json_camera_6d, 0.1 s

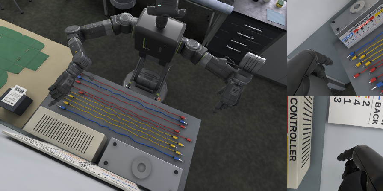R -446 -1 749, -88 42 22, 22 76 -61, 72, tips 15 -12 123, 15 106 124, 6 44 75, -10 40 67, -22 39 59. L 345 35 732, -12 41 91, 39 -82 42, 72, tips 15 12 123, 15 -106 124, 6 -44 75, -10 -40 66, -22 -39 59. Base. Camera 951, 12 -41 -90
{"right": {"position": [-0.446, -0.001, 0.749], "rotation": [0.426, 0.490, 0.760, 0.216, 0.761, -0.612], "gripper": 0.072, "thumb": [0.015, -0.012, 0.123], "index": [0.015, 0.106, 0.124], "middle": [0.006, 0.044, 0.075], "ring": [-0.010, 0.040, 0.067], "little": [-0.022, 0.039, 0.059]}, "left": {"position": [0.345, 0.035, 0.732], "rotation": [-0.915, -0.399, 0.062, 0.386, -0.821, 0.420], "gripper": 0.072, "thumb": [0.015, 0.012, 0.123], "index": [0.015, -0.106, 0.124], "middle": [0.006, -0.044, 0.075], "ring": [-0.010, -0.040, 0.066], "little": [-0.022, -0.039, 0.059]}, "base": [0.000, 0.000, 0.000]}

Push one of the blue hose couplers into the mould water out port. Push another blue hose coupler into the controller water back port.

{"right": {"position": [-0.467, -0.026, 0.780], "rotation": [0.501, 0.508, 0.701, -0.014, 0.815, -0.580], "gripper": 0.072, "thumb": [0.015, -0.012, 0.123], "index": [0.016, 0.106, 0.124], "middle": [0.006, 0.043, 0.074], "ring": [-0.010, 0.040, 0.066], "little": [-0.021, 0.039, 0.059]}, "left": {"position": [0.345, 0.034, 0.732], "rotation": [-0.915, -0.400, 0.061, 0.387, -0.821, 0.421], "gripper": 0.072, "thumb": [0.015, 0.012, 0.123], "index": [0.016, -0.106, 0.124], "middle": [0.006, -0.043, 0.074], "ring": [-0.010, -0.040, 0.066], "little": [-0.021, -0.039, 0.059]}, "base": [0.000, 0.000, 0.000]}
